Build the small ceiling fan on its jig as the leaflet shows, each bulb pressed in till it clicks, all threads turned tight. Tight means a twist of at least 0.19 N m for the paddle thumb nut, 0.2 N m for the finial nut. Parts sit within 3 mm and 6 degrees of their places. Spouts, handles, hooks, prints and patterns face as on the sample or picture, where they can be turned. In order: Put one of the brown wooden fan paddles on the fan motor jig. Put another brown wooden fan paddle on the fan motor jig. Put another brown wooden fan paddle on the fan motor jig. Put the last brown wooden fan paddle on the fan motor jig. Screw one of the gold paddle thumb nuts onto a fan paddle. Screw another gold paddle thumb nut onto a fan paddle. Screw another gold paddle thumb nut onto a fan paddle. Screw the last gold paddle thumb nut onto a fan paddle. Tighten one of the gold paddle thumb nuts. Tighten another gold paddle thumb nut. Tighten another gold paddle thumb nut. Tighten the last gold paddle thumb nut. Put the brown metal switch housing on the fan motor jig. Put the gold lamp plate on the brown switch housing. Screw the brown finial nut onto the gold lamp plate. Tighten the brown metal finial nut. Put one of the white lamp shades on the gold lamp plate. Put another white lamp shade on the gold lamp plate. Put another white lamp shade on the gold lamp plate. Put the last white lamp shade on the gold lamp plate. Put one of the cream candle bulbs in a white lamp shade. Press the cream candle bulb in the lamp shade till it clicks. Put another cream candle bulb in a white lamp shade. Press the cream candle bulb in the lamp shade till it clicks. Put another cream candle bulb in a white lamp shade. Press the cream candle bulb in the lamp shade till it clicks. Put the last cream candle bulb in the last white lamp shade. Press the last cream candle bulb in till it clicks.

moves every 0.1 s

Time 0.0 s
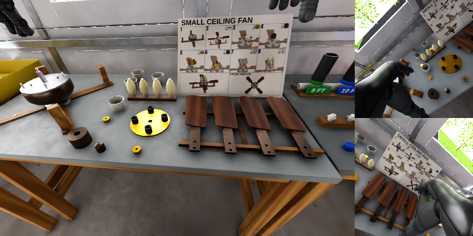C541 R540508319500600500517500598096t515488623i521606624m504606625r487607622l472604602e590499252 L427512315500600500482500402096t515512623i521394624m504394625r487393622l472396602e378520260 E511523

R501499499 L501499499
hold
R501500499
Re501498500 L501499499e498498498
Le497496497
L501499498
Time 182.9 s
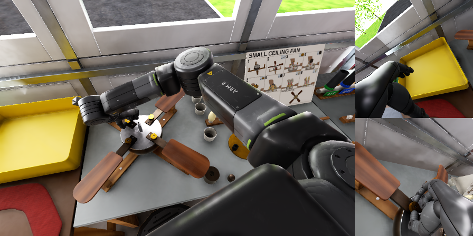C552 R448634347499600501542500591009t512530607i518564608m506545563r490543556l478542551e513562334 L370580289500600500547500412096t515512623i521394624m504394625r487393622l472396602e370541190 E472552

Rt500499500i500499500
Ri500501500
Rt500498500i500502500
Rt500498500i500503500
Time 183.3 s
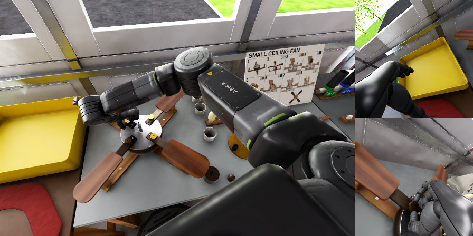C552 R448634347500600500543500590012t512528607i518565608m506545563r490543556l478542551e512562334 L369580289500600500547500412096t515512623i521394624m504394625r487393622l472396602e370541190 E472552

Rt500497500i500503500
Rt501492500i499507500m500499504r500498503l500499503
Rt503494499i499506499m500498507r500497504
Rm500498508r500498507l501498506
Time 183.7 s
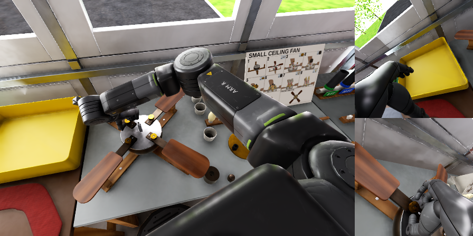C552 R448634347500600500544500590021t514521607i517572608m506543568r490541559l478541554e512562334 L369580289500600500547500412096t515512623i521394624m504394625r487393622l472396602e370541190 E472552

Rt503499499m500500506l500499503
Rt502500500m500501504r500500504l500500503
R501498500m500501503r500500502l500500502
Rr500500502
Rr500500502
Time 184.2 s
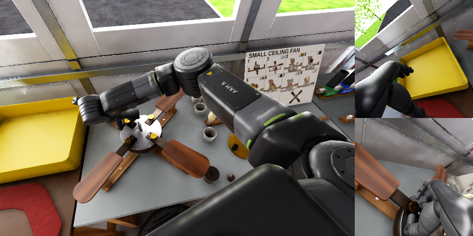C552 R448634347500600500544500590022t516521606i517573607m506544574r490540565l478540558e512562334 L369580289500600500547500412096t515512623i521394624m504394625r487393622l472396602e370541190 E472552

R502491500l501500501
R503478500
R514469502
R532469506l500499501
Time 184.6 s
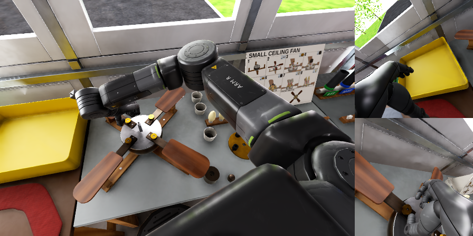C552 R451626348499600501544500590022t516521606i517573607m506544574r490540566l479540559e515558336 L370580289500600500547500412096t515512623i521394624m504394625r487393622l472396602e370541190 E472552

R548480510
R556494511
R548511509499500499500
R531524506
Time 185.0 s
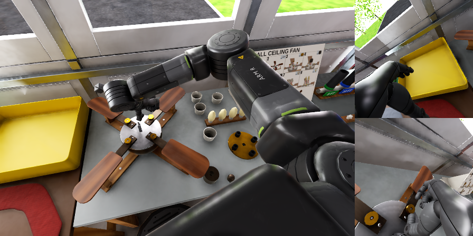C552 R469625351500600500544500590022t516521606i517573607m506544574r490540566l479539560e532554342 L369580289500600500547500412096t515512623i521394624m504394625r487393622l472396602e369541190 E472552

R515528502
R506525500
R502515500
R501507500
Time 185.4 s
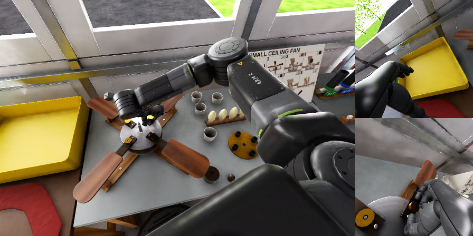C552 R472634352500600500544500590022t516521606i517573607m506544574r490540566l479539560e534559342 L369580289501600500547500412096t515512623i521394624m504394625r487393622l472396602e370541190 E472552

hold
hold
hold
Rt500503500i500497500
R502499499t501505500i501495500
